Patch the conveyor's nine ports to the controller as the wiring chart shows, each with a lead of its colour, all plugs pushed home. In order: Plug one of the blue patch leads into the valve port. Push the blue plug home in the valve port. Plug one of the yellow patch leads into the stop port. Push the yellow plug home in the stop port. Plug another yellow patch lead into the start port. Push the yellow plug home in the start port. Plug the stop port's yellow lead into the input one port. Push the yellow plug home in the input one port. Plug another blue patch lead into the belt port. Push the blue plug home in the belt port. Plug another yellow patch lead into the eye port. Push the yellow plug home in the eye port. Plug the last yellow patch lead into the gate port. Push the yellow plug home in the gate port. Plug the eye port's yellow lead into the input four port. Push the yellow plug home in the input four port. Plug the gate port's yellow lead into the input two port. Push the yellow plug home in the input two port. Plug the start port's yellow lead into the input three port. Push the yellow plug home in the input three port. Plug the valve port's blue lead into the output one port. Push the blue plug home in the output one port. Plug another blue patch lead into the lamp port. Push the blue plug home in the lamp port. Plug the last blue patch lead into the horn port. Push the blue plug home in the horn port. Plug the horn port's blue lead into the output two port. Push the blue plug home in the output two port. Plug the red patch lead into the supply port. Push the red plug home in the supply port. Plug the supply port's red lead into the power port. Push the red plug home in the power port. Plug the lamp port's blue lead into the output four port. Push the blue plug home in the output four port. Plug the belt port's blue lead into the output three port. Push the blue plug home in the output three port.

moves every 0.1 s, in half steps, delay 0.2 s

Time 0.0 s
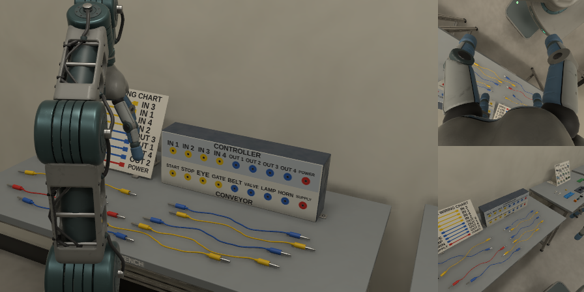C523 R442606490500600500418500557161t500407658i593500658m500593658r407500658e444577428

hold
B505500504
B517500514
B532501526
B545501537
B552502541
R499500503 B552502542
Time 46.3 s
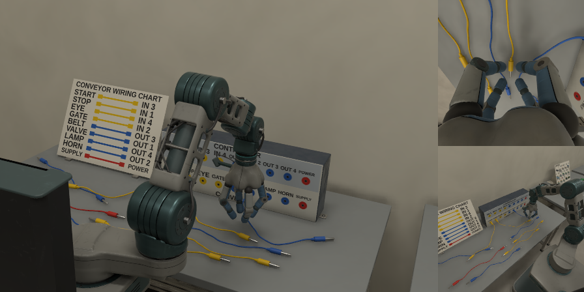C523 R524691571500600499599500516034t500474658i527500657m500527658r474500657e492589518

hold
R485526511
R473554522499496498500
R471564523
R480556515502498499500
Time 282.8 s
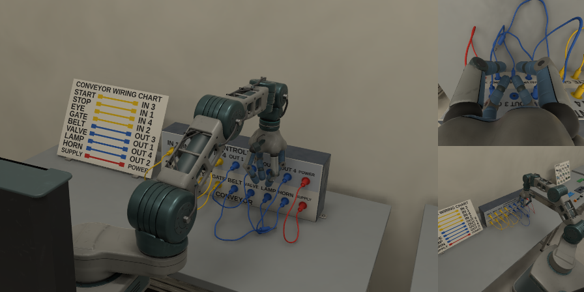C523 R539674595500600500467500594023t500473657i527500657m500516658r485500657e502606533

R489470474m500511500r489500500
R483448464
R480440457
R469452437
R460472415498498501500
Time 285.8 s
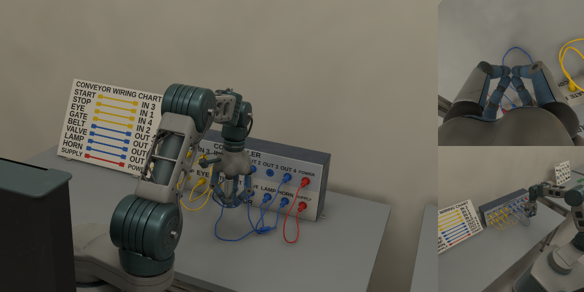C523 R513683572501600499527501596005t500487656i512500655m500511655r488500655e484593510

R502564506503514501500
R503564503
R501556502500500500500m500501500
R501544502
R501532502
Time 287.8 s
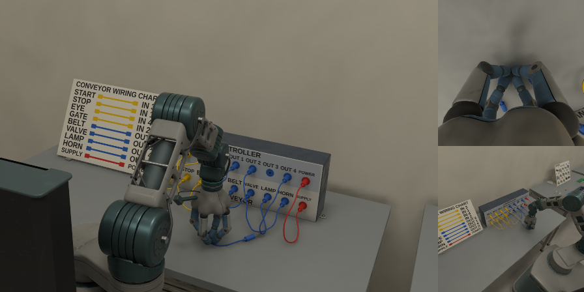C523 R499708564500600500542500591013t500485657i516500658m500516657r484500657e479598511

R492500497i499500500
Rt500501500
hold
hold
hold
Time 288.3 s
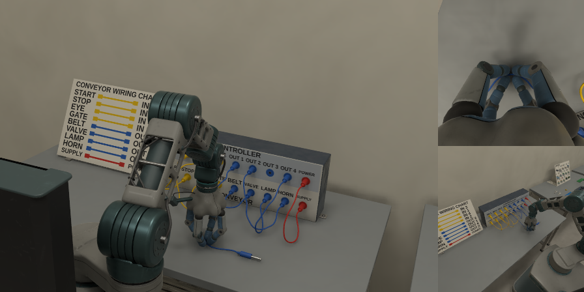C523 R496708562500600500542500591013t500484658i516500658m500516658r484500657e477597509

hold
R501472497500506500500t500492500i508500500m500508500r491500501
R507444495500514500500t500489500i511500500m500512500r486500500
R521432487500528500500i509500500m500510500r490500500
R537438480500542500500m500504500r496500500
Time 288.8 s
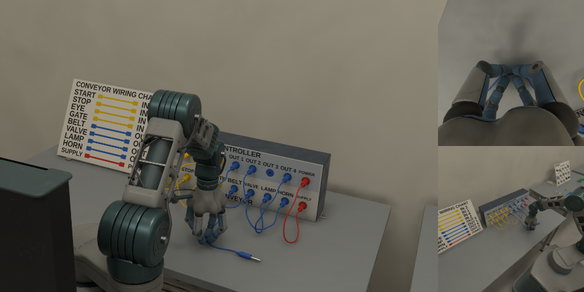C523 R497702562500600500546500589026t500478658i522500658m500522658r477500658e477595507

R562454467500556500500
R579470456500562500500e518500466
R586486451500562500500
R582496452500558500500
R572500461500550500500
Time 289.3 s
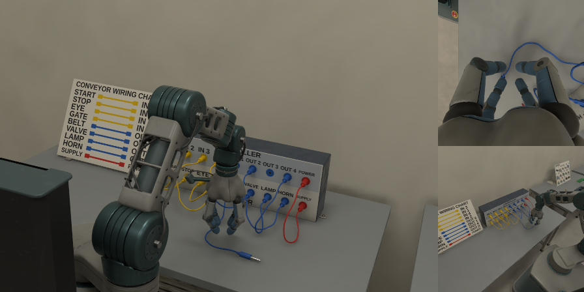C523 R511691554500600500579500561034t500474658i526500658m500526658r473500658e479592499

R559500469500540500500
R531500481500522500500
R510500493499508498500
hold
hold
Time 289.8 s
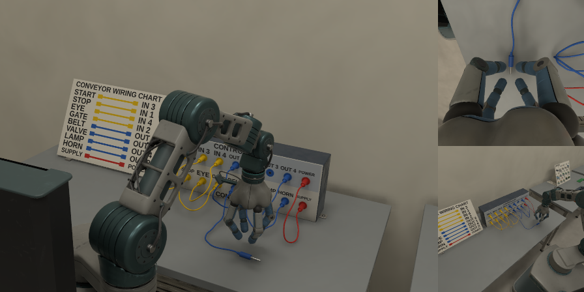C523 R525691546500600500595500530034t500474658i526500658m500526658r473500658e485593495

R482528510500502500500
R467556518500504500500
R465564521498504501500e499526529
R478556514e501526523
R488544507e503522516
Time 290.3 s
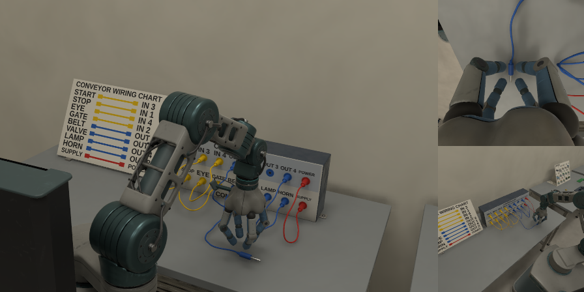C523 R521699548500600500596500528034t500473658i526500658m500526658r473500658e485594498

R494534502
R498518501
hold
hold
Rm500493501r507500501
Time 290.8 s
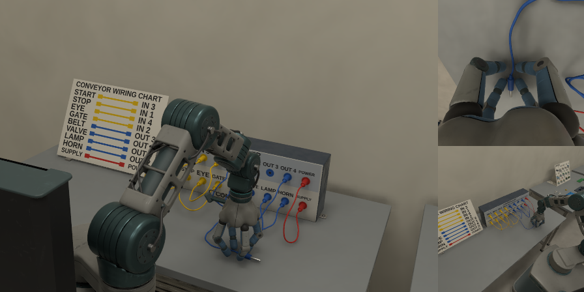C523 R519708549500600499596500527034t500473658i526500658m500526657r473500658e486600502

hold
Rm500493501r508500500
Rm500492499r510500499
Rm500490497r511500497
R500502500m500488496r513500496
Rm500486494r515500493
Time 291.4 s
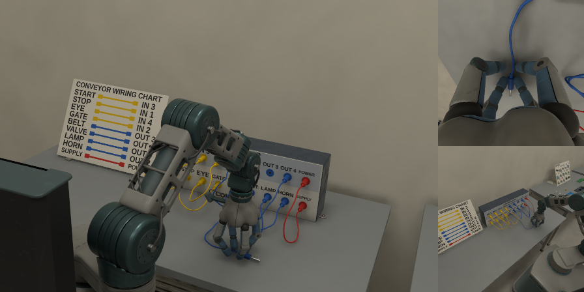C523 R519707549500600499596500527028t500473658i526500658m500521659r480500659e486599502

Rm500485493
Rm500485493
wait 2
R498496501
R498488501
R500476500
R500466500
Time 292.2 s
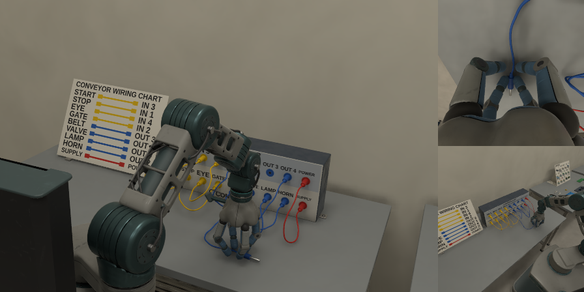C523 R519707549500600499596500527027t500473658i526500658m500519659r481500660e486599502

R501454502
R500452500
R500468500
hold
hold
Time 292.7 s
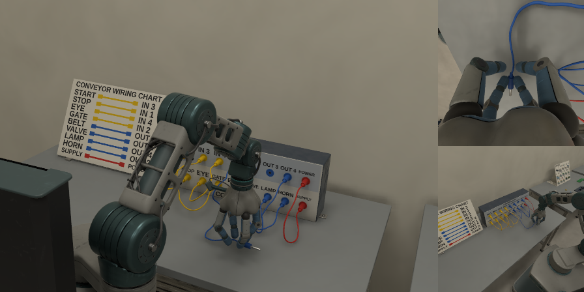C523 R519698550500600500596500527027t500473658i526500658m500519659r481500660e484595499

hold
R511472526
R522444552
R526428561500496500500
R522428553500488500500
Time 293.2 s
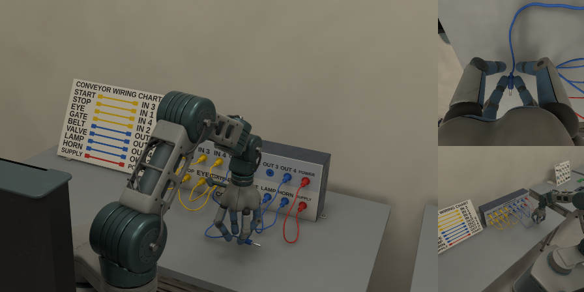C523 R520692553500600500596500527027t500473658i526500658m500519659r481500660e485594501

R516440539500472500500e510502518
R512458529500454500500
R511462526500438500500
R512460529500430500500
R515460535500424500500
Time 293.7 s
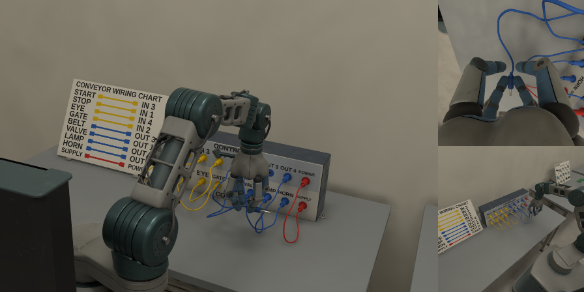C523 R525678563500600500589500546027t500473658i526500658m500519659r481500660e488594505

R517462541500420500500
R519470546500418500500e521518539
R521480550500420500500
R521494550500422500500
R521506550500426500500
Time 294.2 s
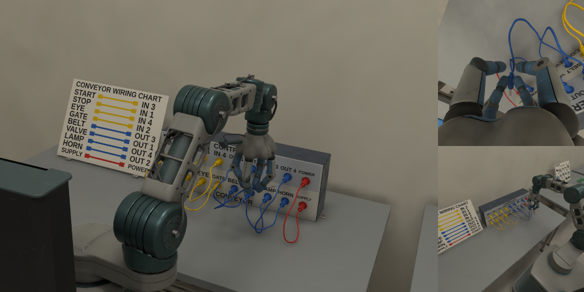C523 R529668573500600500538500592027t500473658i526500658m500519659r481500660e492595512

R519512544499436498500
R516512539501446497500
R516516539502460499500
R519522540500476500500
R520526543500490500500
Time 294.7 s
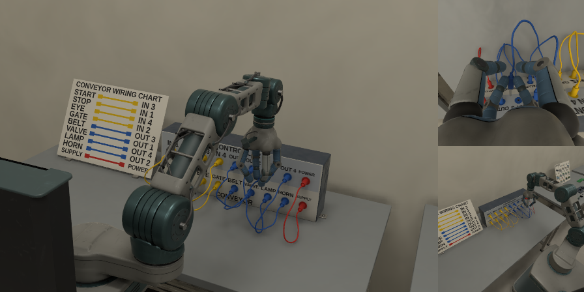C523 R534669585500600499476500597027t500473658i526500658m500519659r481500660e497600524

R517524541
R510516524501500497500
hold
hold
hold
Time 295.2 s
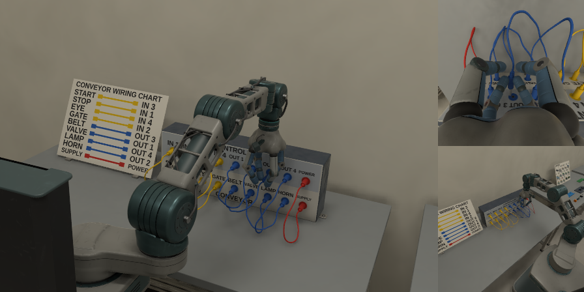C523 R539674595500600499466501594027t500473658i526500658m500519659r481500660e501606534

hold
R495504504500498500500
R493506509500494500500
R496506510
R500502511
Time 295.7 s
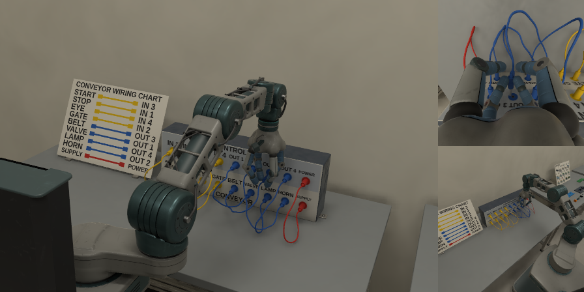C523 R538675595500600500465500594027t500473658i526500658m500519659r481500660e501606534

R505500511
R505500511
R506500508
R505500507e505514507
R504500509e506516508
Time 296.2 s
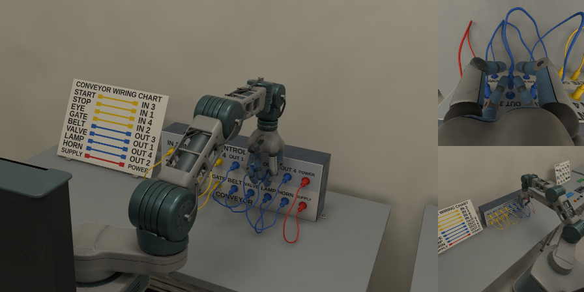C523 R539675598500600500463500593027t500473658i526500658m500519659r481500660e501607537

R505500511e505510511
R505500513e504506514
R506500515e504508514
R505500513e502504510
Re500500504
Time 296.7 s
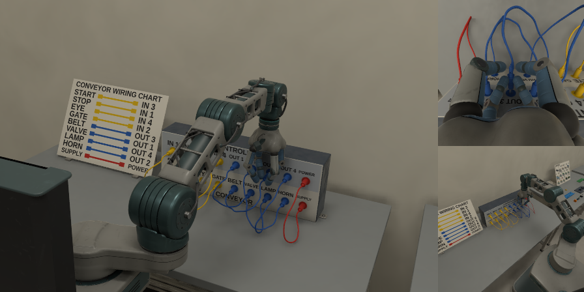C523 R540675600500600499463501593027t500473658i526500658m500519659r481500659e503610539

hold
hold
Rm500498499r502500499
R500500500504500498500m500499500r501500500
R498506496517502493500t500499500i501500500m500501500r499500500
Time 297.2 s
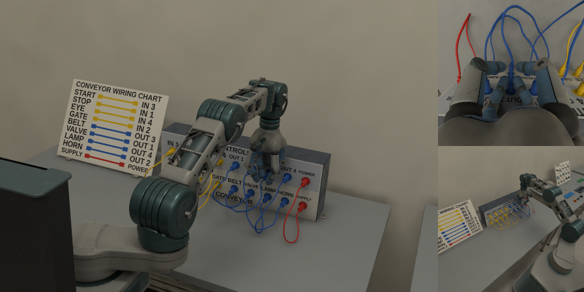C523 R540675601500600499463501593027t500473658i526500658m500519659r481500659e503610540

R496514491529504488500t500496500i504500500m500503500r497500500
R495514493537504484500t500494500i506500500m500505499r495500499
R497512497535504485500t500498500i502500500m500510498r489500498
R498504501522502491500t500502500i499500500m500509498r490500498
R497500499510500498500m500504499r495500499
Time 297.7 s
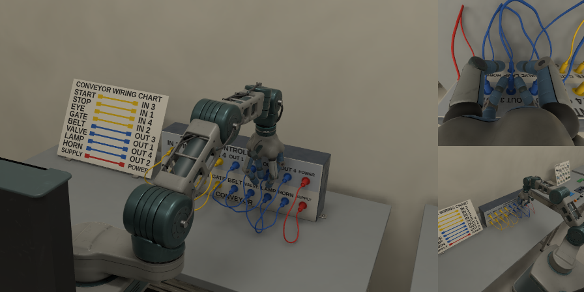C523 R540677601508598516465487593035t500470658i529500658m500523660r477500660e499607528

Rm500500499r501500500
Rm500498500r503500500
Rt500507500i494500500m500494500r507500500
R501500497t500513500i487500500m500488500r513500500
R503500497t500512500i487500500m500488500r513500500
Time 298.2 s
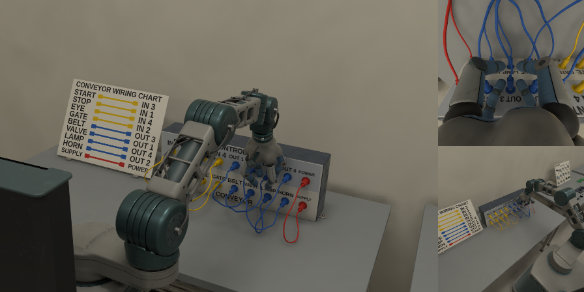C523 R540678601512596526465479591039t500472658i529500658m500529657r471500658e496605522

R501500497499500498500t500507499i494500499m500494499r507500499
R502500499t500504499i496500498m500495498r507500497
Rt500507497i489500495m500487494r515500493
R501500502t500510495i483500492m500481491r521500490
R502500506t500509495i483500492m500480491r521500490
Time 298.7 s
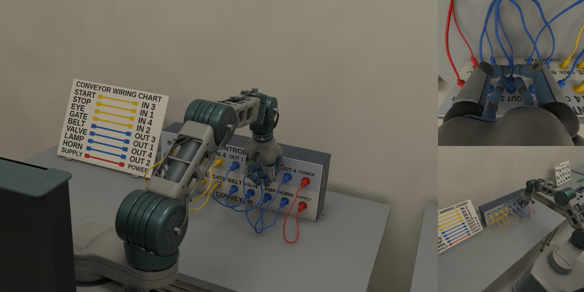C523 R540678601513596526465480591018t500485657i518500658m500522659r479500659e496605522

R504500509t500505497i490500495m500485493r517500492
R505498513r516500492
R507498517t500504498
R508500518
R508500518t500505497i490500494m500485493
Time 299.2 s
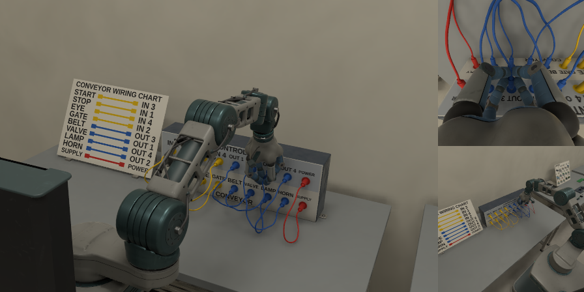C523 R540678601512596526465480591013t500489656i514500656m500520658r481500659e497606523

R506500515
Rm500484493r517500492
Rt500507497i488500494m500482492r519500491
Rt500508496i486500492m500481490r521500489
Rm500480490
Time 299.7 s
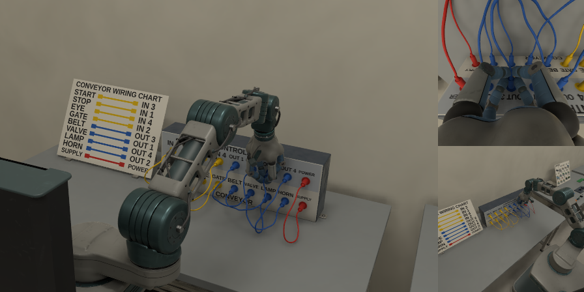C523 R541678603512596526465480591012t500489656i513500656m500520658r481500659e498606524

R505500511i486500493m500481491r520500490
R505500513t500507496i487500493
R506500515m500482491r519500490
R505500513
R505500513
hold
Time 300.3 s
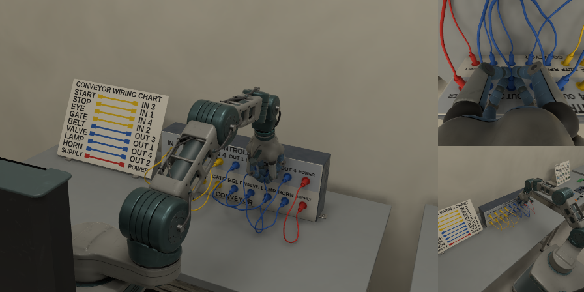C523 R541678604512596526465480591012t500489656i513500656m500520658r481500658e498607525

hold
R506500515
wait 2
R505500507t500505497i490500494m500484492r516500491
R502500499t500494500i502500498m500496496r504500496
R500500496t500482502i516500501m500509499r490500499
R496496491t500482502i520500502m500513500r486500500
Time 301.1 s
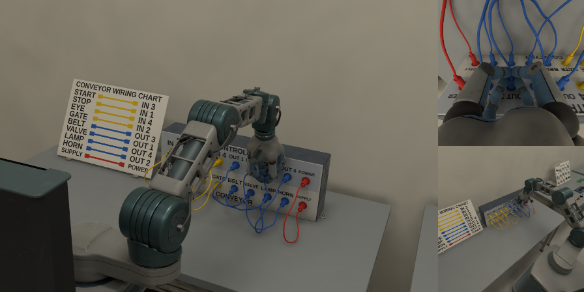C523 R542678604512596526464480591012t500489655i513500656m500520658r481500658e498607525

R488484472t500484502i519500502m500514501r485500500
R477474451i510500501m500508500r491500500
R468456433496500502500t500496500i503500500m500503500r497500500
R462442420493500505500e469458437
R458430411488500507500i499500500m500499500r501500500e467460436
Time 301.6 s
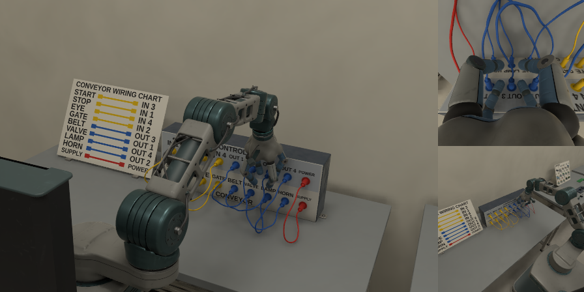C523 R539675598513596526465480591048t500467658i534500658m500534658r466500657e495603519

R456422406482500510500
R456418406480500510500
R457422408481500510500
R458422409480500509500
R459424413480500509500
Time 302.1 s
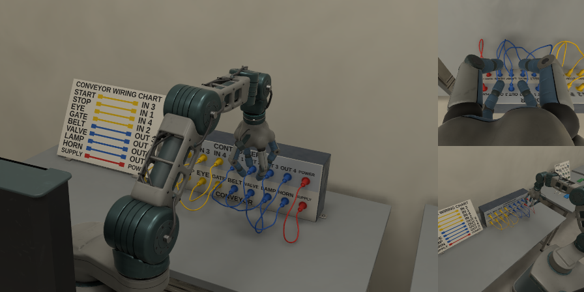C523 R528657575508598516466487593049t500466657i534500657m500534657r466500657e486591503

R464432426482500510500e483486470
R472446438486500508500e486494478
R482468462490500506500e492498490
hold
hold
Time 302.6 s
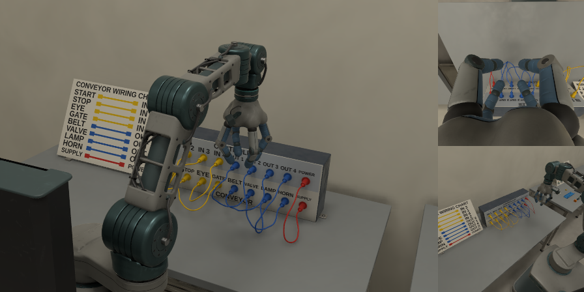C523 R518639554501600502466498594049t500466657i534500657m500534657r466500657e479584492

hold
hold
hold
hold
hold
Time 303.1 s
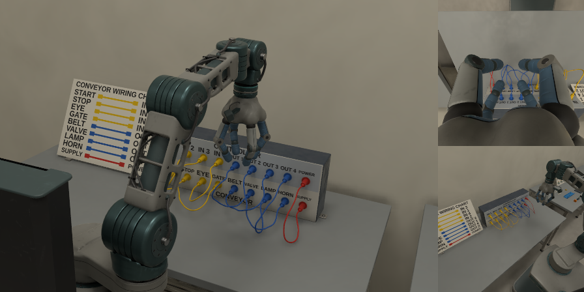C523 R517637552500600500466500594049t500466657i534500657m500534657r466500657e479584492

hold
hold
hold
hold
hold
